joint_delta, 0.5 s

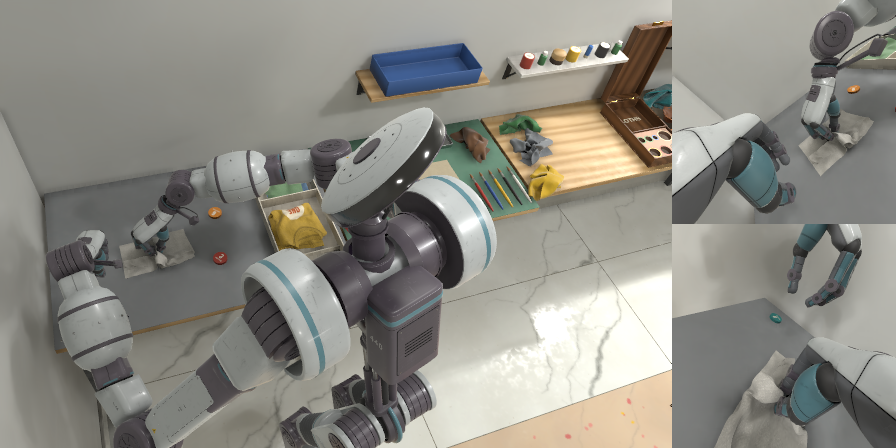R joints 80 7 -91 66 87 -42 -32, 694 241 21, 1 1 -100, 12 99 1, 0, tips 22 44 154, 29 63 155, 5 59 154. L joints 22 36 7 108 50 -75 -16, 640 402 143, 7 -3 -100, -92 39 -8, 30, tips 21 -33 153, 30 -83 155, 6 -83 154. Torso joints 524. Base. Camera -381 511 1531, 45 -42 -78, -58 -81 10

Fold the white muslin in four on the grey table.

R525517511546489478539500t504536484i500477489m501491495 L500500500500500500500501t500500500i500501500m500500500 B500500500
